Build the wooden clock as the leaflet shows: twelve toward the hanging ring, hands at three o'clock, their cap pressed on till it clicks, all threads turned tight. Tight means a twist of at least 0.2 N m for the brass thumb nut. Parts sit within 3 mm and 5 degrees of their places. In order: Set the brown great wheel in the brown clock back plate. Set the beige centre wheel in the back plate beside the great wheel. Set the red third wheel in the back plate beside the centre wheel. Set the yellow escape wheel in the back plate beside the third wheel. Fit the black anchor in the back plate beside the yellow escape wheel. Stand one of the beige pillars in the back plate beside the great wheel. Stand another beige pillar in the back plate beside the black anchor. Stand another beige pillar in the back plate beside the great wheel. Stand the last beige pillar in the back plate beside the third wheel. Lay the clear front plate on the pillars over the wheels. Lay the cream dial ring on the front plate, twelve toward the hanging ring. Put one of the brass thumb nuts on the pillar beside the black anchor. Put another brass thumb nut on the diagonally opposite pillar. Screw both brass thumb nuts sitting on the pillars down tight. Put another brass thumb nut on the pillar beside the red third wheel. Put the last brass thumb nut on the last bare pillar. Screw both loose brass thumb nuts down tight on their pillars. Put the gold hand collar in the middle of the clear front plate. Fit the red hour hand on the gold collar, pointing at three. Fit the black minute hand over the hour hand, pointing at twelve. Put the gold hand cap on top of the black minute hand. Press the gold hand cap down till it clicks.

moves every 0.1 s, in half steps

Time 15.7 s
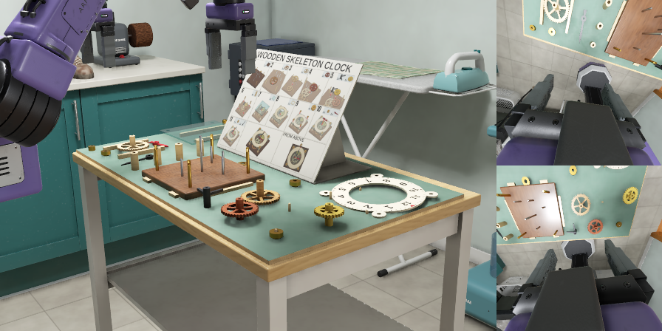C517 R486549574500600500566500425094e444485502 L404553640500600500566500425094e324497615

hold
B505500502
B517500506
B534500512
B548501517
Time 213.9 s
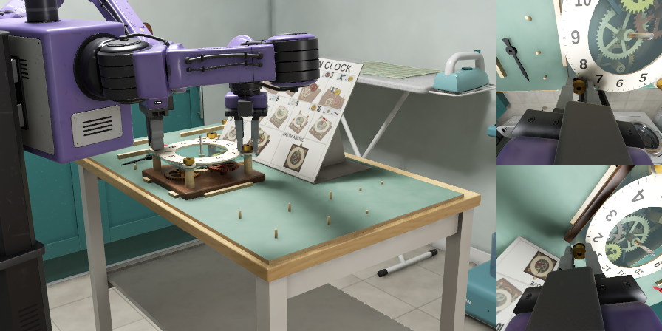C517 R493601613500600500402500520024e514537532 L438601623500600500529500404024e386496666

R500500500500662500500 L498500500500636500500
R500500500500664500500e499476504 L498500500500636500500e493558549
R500500500500664500500 L498500500500636500500
R500500500500664500500 L498500500500636500500e492560543
R500500500500664498500 L498500500500636500500
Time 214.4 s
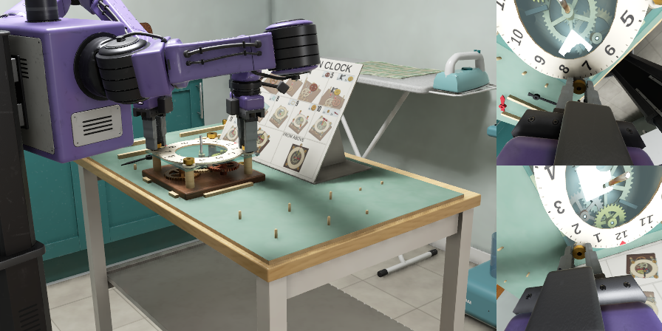C517 R493601613500600500470500596024e514532533 L438601623500600500444500417024e385506675

R500500500500664500500e496470507 L498500500500636500500e494558532
R500500500500664500500 L500500500500636500500
R500500500500664500500e496472507 L500500500500636500500e495556528
R500500500500664500500 L500500502500636500500
R500500500500664500500e492468508 L500500502502636500500e497552521
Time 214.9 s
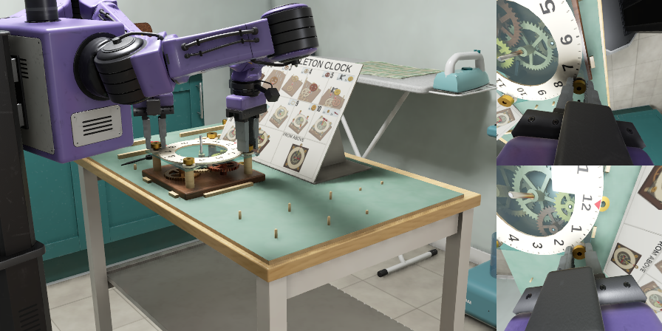C517 R493601613500600500570500572024e513526534 L438601623500600500400500491024e384517680

R500500500500664500500 L500502502502636500500
R500500500500664500500e490466511 L500502502500636500500e494554518
R500500500500664500500 L500502502500636500500
R500500500500664500500e488462511 L500502502500636500500e495552514
R500500500500664500500 L500502502500636500500
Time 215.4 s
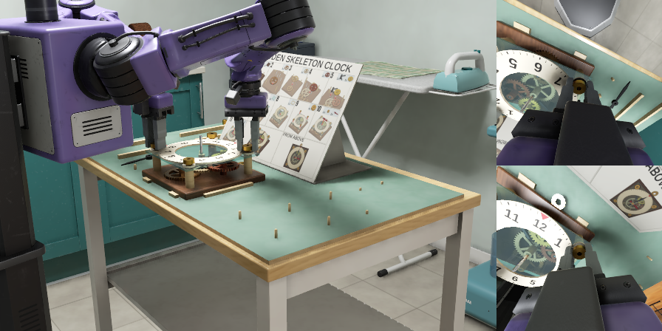C517 R493601613500600500596500473024e511518536 L438602623500600500431500572024e383526684

R500500500500664500500e485458514 L500502502500636500500e494552510
R500500500500656500500 L500502502500630500500
R500500500500616500500 L502502500500596500500
R500500500500570500500
L502502500500524500500
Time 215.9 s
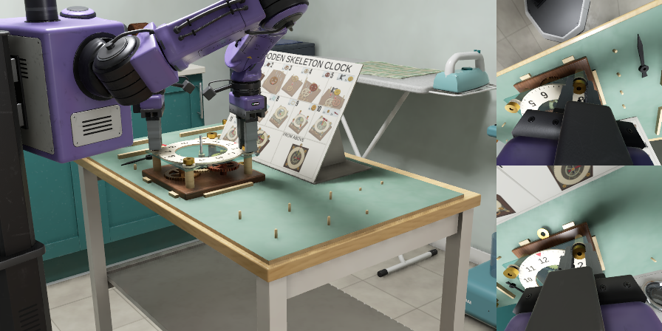C517 R493601613500600500539500408024e508511538 L438602623500600500498500600024e383533685

hold
hold
hold
L500500500500500500500
hold
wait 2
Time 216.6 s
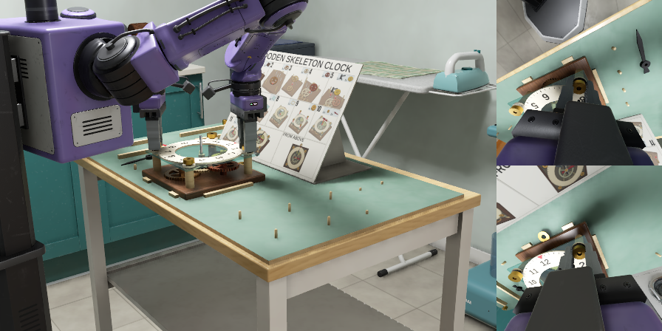C517 R493601613500600500535500406024e508511538 L438602623500600500502500600024e383533685

R500500500500500500515 L500500500500500500515
hold
hold
hold
R500500500500496500500 L500500500500496500500
R500500500500460500500 L500500500500460498500
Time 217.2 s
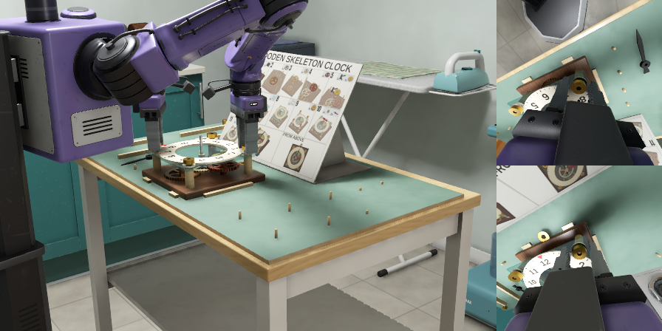C517 R493602613500600500535500406039e508511538 L438602623500600500501500600039e383533685

R500500500500414500500e512526491 L502500500500414498500e503472495
R500500500500372500500 L502500500500372500500
R500500500498350500500e519546485 L500500500500348500500e505450488
R501500498500340500500 L500500500500340500500
R500500500500338500500 L500500498500336500500e504446485
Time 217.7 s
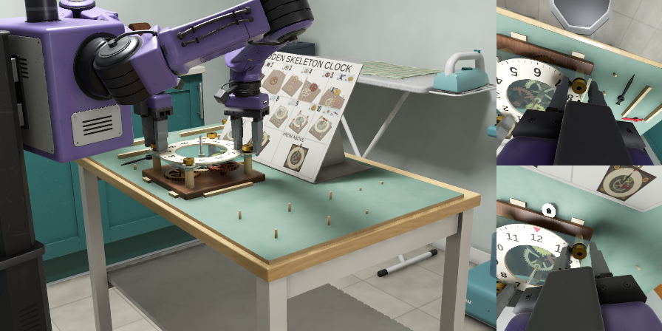C517 R494602613500600500593500463039e510517536 L438602623500600500427500568039e383526684

R500500500500336500500 L500500500500336500500
R500500500500336500500e512540491 L500500500500336500500e505442478
R500500500500336500500 L500500500500336500500
R500500500500336500500e510540491 L500500500498336500500e504440472
R500500500500336500500 L500498500498336500500e503438470
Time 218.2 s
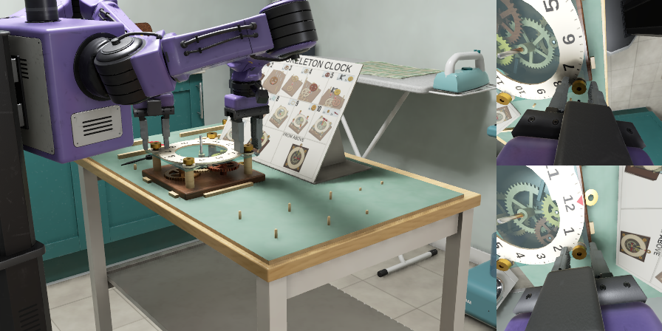C517 R493602613500600500577500564039e513524534 L438602623500600500405500468039e384514679

R500500500500336500500 L500498500500336500500
R500500500500336500500e506534492 L500498500500336500500e507436461
R500500500500336500500 L500500500500336500500
R500500498500336500500e504536493 L500500500500336500500e505438453
R500500500500336500500 L500500500500336500500
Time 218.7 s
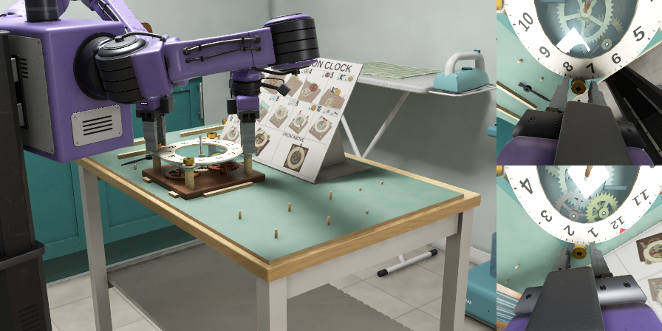C517 R494601613500600500491500600039e514530533 L438602623500600500473500404039e386502671

R500500500500336500500 L498500500500336500500e506436441
R500500500502338500500 L500498500500338500500
R500500500502370500500e502526493 L500500500500370500500
R500500498500410500461 L500500502500410498461
R500500500500452500500 L500500502500452498500
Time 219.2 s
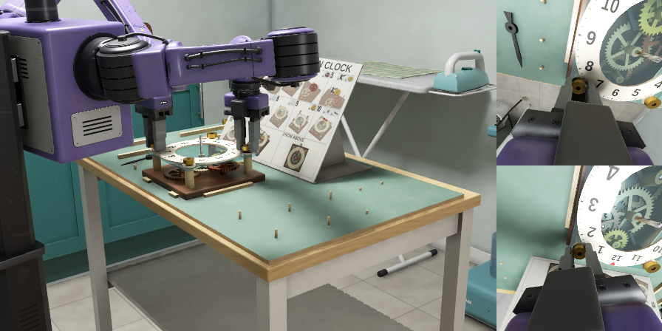C517 R493602613500600500412500547024e514536533 L438602623500600500565500424024e387491660

R500500500
R500500500500492500500
R500500500500500500494 L500498502500502500494
R500500500500538500500 L500500500500540500500e498518525
R500500500500586500500 L500500500500588500500
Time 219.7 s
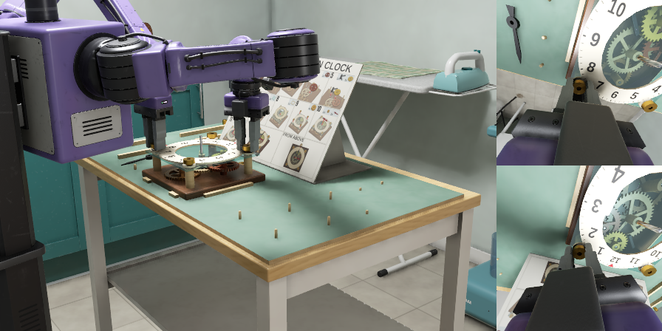C517 R493602613500600500412500548024e514536532 L438602623500600500564500423024e387490659

R500500500500630500500e499478502 L500500500500632500500e493556565
R500500500500654500500 L500500500500654500500
R500500500500664500500 L500500500500662500500e492572568
R500500500500666500500 L500500500500664500500
R500500500500666500500e495470505 L500500500500666500500e491574558
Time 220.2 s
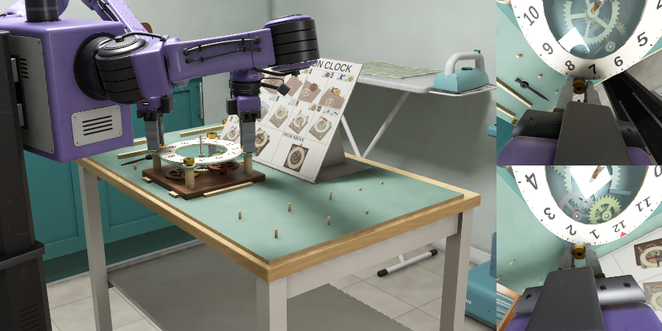C517 R493602613500600500493500600024e514531533 L438602623500600500471500404024e386501671

R500500500500666500500 L500500500500666500500
R500500500500666500500e495472505 L500500500500666500500e492572545
R500500500500668500500 L500500500500666500500
R500500500500668500500e494468508 L500500500500666500500e494568532
R500500500500668500500 L500500500500668500500e495564528
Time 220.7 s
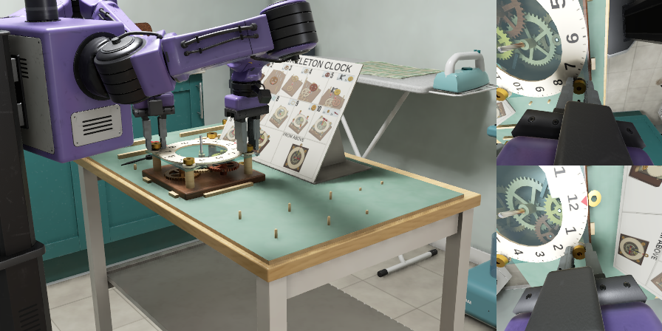C517 R493602613500600500585500552024e513524534 L438602623500600500402500482024e384514679

R500500500500666500500 L500500500502668500500e494566526
R500500500500666500500 L500500500502666500500
R500500500500666500500e486460512 L500500500502666500500e495562522
R500500500500668500500 L500500500500666500500
R500500500500668500500e485458514 L500500500500666500500e496562515
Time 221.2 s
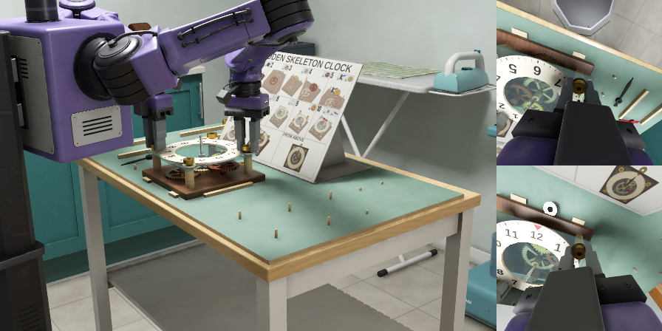C517 R493602613500600500591500459024e510517536 L438602623500600500430500572024e383526684

R500500500500664500500 L500500500500664500500
R500500500500628500500 L500500500500628500500
R500500500500580500500 L500500500500580500500e497530505
hold
hold
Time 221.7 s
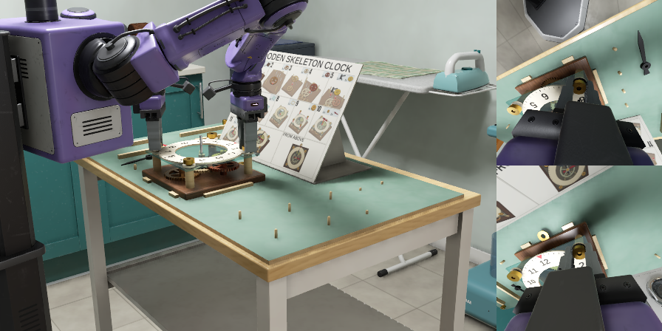C517 R493602613500600500536500407024e508511538 L438602623500600500500500600024e383534685

L500500500500504500500
hold
hold
R500500500500500500515 L500500500500500500515
hold
hold
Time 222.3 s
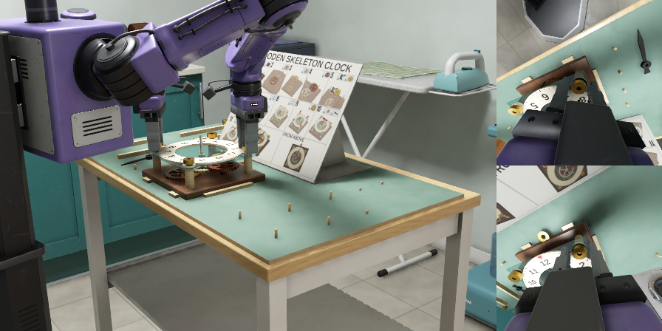C517 R494602613500600500535500406039e508511538 L438602623500600500501500600039e383534685

hold
R500500500500496500500 L500500500500498500500
R500500500500462500500e507516496 L500500500500462500500
R500500500500414500500 L500500500500414500500
R500500500500372500500e518540487 L500500500500372500500e504454491
R500500500500350500500 L500500500500350500500
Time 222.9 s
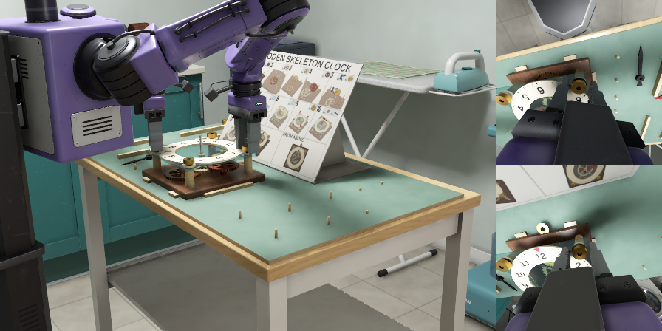C517 R493602613500600500555500417039e509514537 L438602623500600500479500598039e383530685

R500500498500340500500e517546486 L500498500500340500500e505446486
R500500500500338500500 L500498500500338500500
R500500500500336500500e514544488 L500498500500336500500e506442482
R500500500500336500500 L500500500500336500500
R500500500500336500500e512540489 L500500500500336500500e506442476
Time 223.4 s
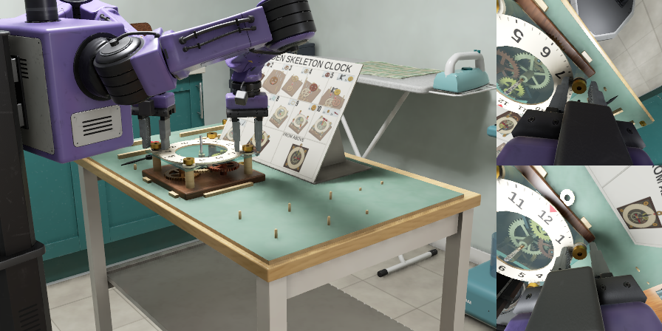C517 R493602613500600500599500516039e512522535 L438602623500600500402500521039e384520681

R500500500500336500500 L500500500498336500500
R500500500500336500500e508538492 L500500500498336500500e504442472
R500500500500336500500 L500498500500336500500
R500500500500336500500e506536492 L500498500500336500500e507438461
R500500500502336500500 L500498500500336500500
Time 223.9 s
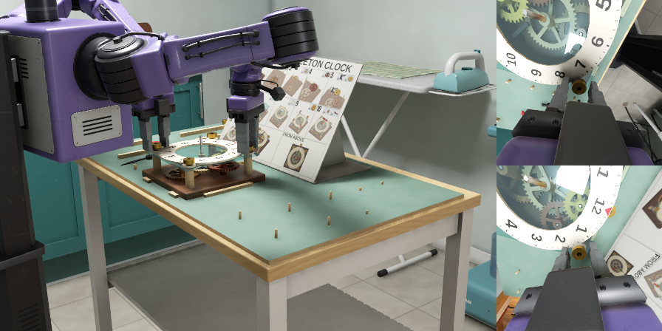C517 R493602613500600499533501594039e513528534 L438602623500600500435500424039e385507675

R500500498502336500500 L500500500500336500500e505438453
R500500500500336500500 L498500500500336500500
R498500500500336500500e503532495 L498500500500336500500e507438443
R500500500500338500500 L500500500500338500500
R500500500500370500500 L500500500500368498500
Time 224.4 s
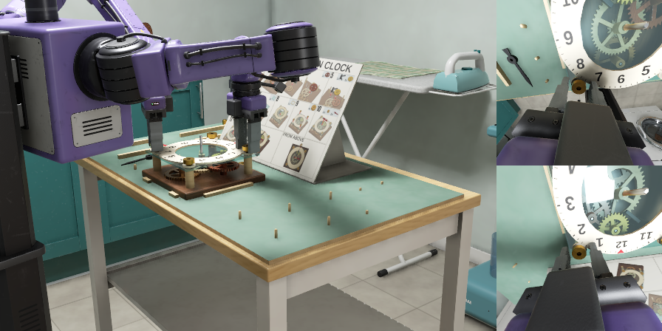C517 R493602613500600500433500574039e514534533 L438602623500600500536500407039e387495665

R500500500500410500461 L500500500500410498461
R500500500500452500500 L500498500500452498500
R500500500500478500500
hold
R500500500500500500494 L500498502500502500494
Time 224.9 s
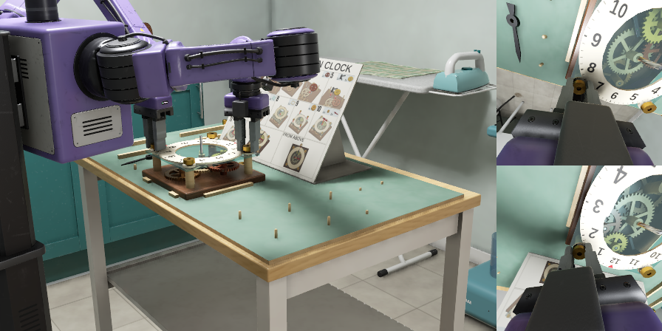C517 R494602613500600500409500542024e514536533 L438602623500600500569500428024e387490659

R500500500500538500500e500500498 L500498500500538500500e496520528
R500500500500588500500 L500498500500586500500
R500500500500630500500 L500500500500630500500e491558566
R500500500500654500500 L500500500500654500500
R500500500500662500500e497474503 L500500500500662500500e491570566
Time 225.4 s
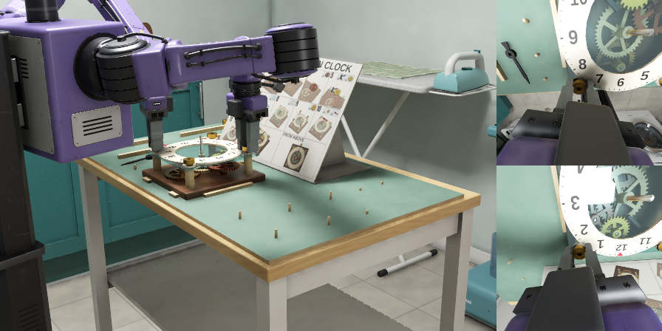C517 R494602613500600500442500582024e514533533 L438602623501600500524500403024e386497667

R500500500500666500500 L500500500500664502500
R500500500500666500500e497472505 L500500500500666502500e493572555
R500500500500666500500 L500500500500666502500
R500500500500666500500e494470508 L500500500500666500500e492572545
R500500500500668500500 L500500500500666500500
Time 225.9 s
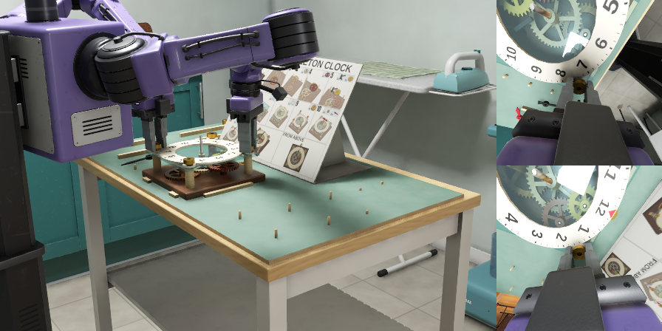C517 R494602613500600500545500589024e513527534 L438602623500600500425500434024e385510677

R500500500500668500500e494468508 L500500500500666500500e492568535
R500500500500668500500 L500500500500668500500
R500500500500666500500e490464511 L500500500500666500500e492566527
R500500500500666500500 L500500500500668500500
R500500500500666500500e487462514 L500500500500666500500e493564520
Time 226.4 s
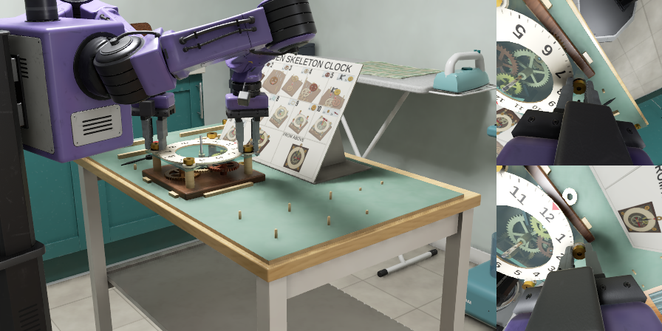C517 R493602613500600500600500501024e512520535 L438602623500600500407500536024e384522682

R500500500500668500500 L500500500500666500500
R500500500500668500500e485460514 L500500500500666500500e495562514
R500500500500664500500 L500500500500664500500
R500500500500628500500 L500500500500628500500
R500500500500580500500e490480509 L500500500500580500500e497530505
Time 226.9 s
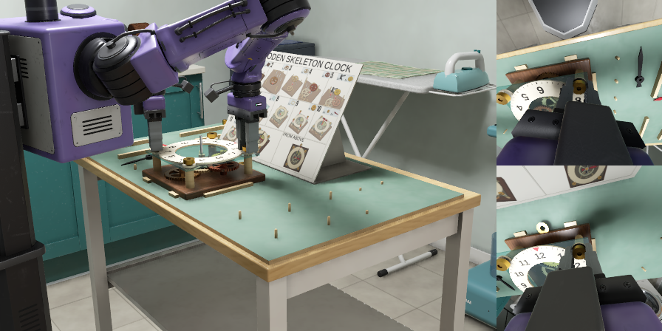C517 R493602613500600500557500418024e509512538 L438602623500600500477500597024e383532685

hold
hold
hold
hold
R500500500500500500515 L500500500500500500515
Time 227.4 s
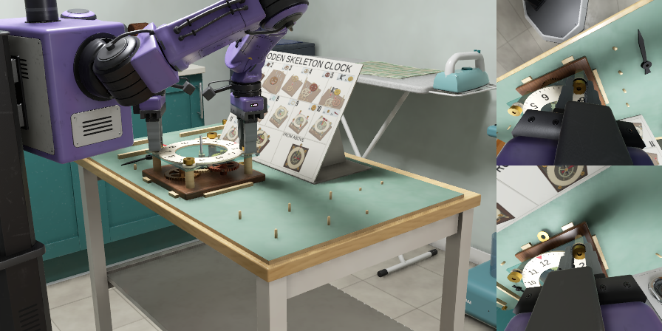C517 R493602613500600500535500406024e508511538 L438602623500600500501500600024e383535685

hold
hold
hold
R500500500500498500500 L500500500500498500500
R500500500500462500500 L500500500500462500500
R500500500500414500500e513526493 L500500500500416500500e501470494
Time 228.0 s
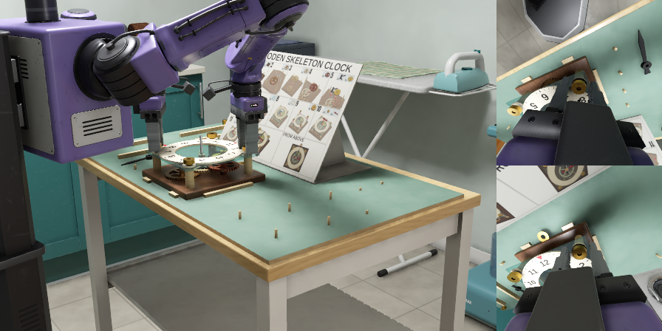C517 R493602613500600500535500407039e508512538 L438602623500600500501500600039e383534685

R500500500500372500500 L500498500500372500500
R500500500500348500500e518544487 L500498500500350500500e503448489
R500500500500340500500 L500498500500340500500
R500500500500338500500e516544488 L500500500500338500500e504446485
R500500500500336500500 L498500500500336500500
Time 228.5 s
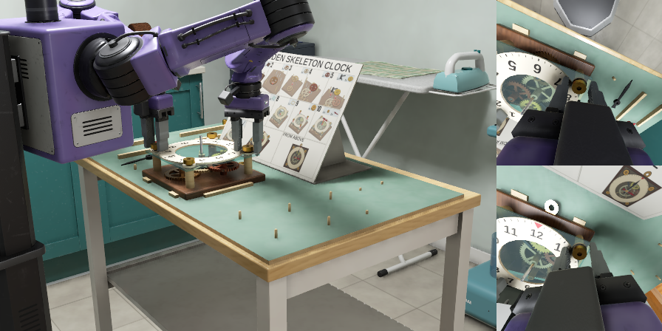C517 R493602613500600500596500474039e511519536 L438602623500600500420500560039e383524683

R500500500500336500500e512542489 L500500500500336500500e506444482
R500500500500336500500 L500500500500336500500
R500500500500336500500e510540491 L500500500498336500500e506442474
R500500500500336500500 L500500500498336500500e505440470
R500500500500336500500 L500498500498336500500e505440468
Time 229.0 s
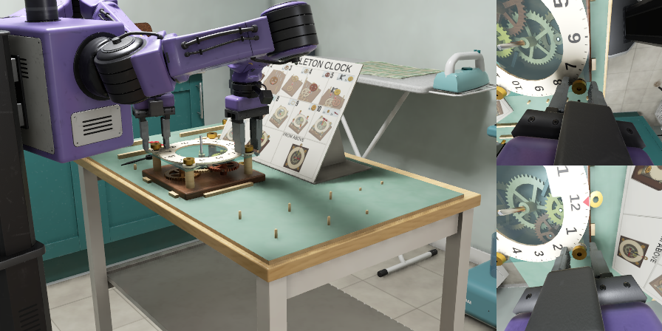C517 R493602613500600500569501572039e513526534 L438602623500600500409500458039e385513679

R500500500500336500500 L500498500500336500500
R500500500502336500500 L500498500500336500500e506436457
R500500498502336500500 L500500500500336500500
R500500498502336500500e504532493 L500500500500336500500e506438449
R500498500500336500500 L500500500500336500500
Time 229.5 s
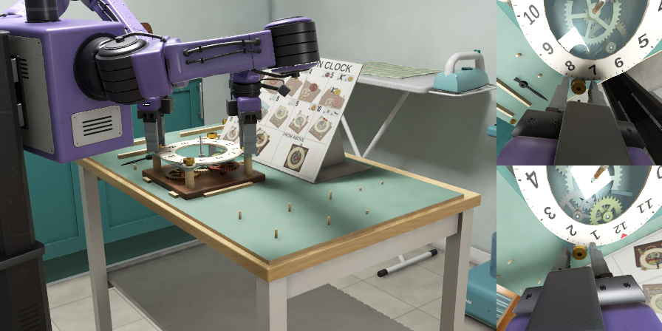C517 R493602613500600500469500595039e514532533 L438602623500600500493500400039e386501670

R500500500500338500500e503532497 L500498500500338500500e508438438
R500500500500370500500 L500498500500368500500
R500500500500410500461 L500498500500410500461
R500500500500452500500 L500500500500452500500
R500500500500478500500
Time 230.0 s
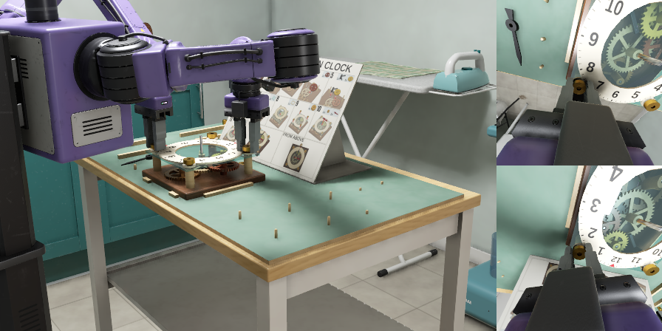C517 R493602613500600500410500545024e514536533 L438602623500600500567500426024e387492661

hold
R500500500500500500494 L500500500500500498494
R500500500500538500500 L500500500500538500500
R500500500500586500500e499488502 L500500500500588500500e493538547
R500500500500628500500 L500500500500634500500
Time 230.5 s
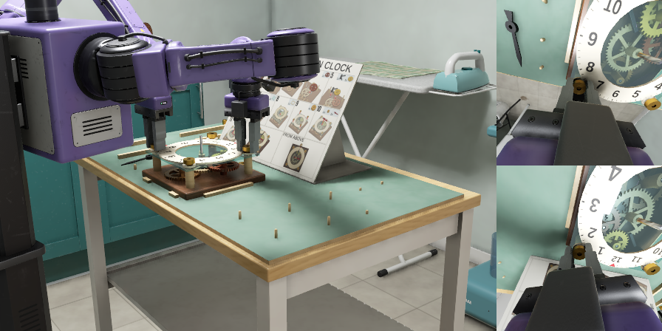C517 R493602613500600500416500554024e514535533 L438602623500600501559500419024e387493662

R500500500500650500500e498476500 L500500500500658500500
R500500500500658500500 L500500500500666500500
R500500500500662500500e497472505 L500500500500668500500e490572560
R500500500500662500500 L500500500500670500500
R500500500500662500500e495472505 L500500500500670502500e493574549
